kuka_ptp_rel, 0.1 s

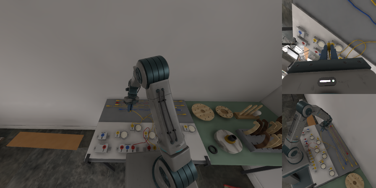R joints -21 34 -4 105 24 57 -31, 468 201 166, -31 21 -93, 49 -80 -34, 10. Torso joints 569. Base. Camera 6 144 785, 72 -5 -69, -7 -100 0

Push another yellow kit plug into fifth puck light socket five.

PTP_REL {A1 -0.30, A2 0.32, A3 -1.11, A4 0.44, A5 -0.72, A6 1.88, A7 2.98}
GRIP(0.3)
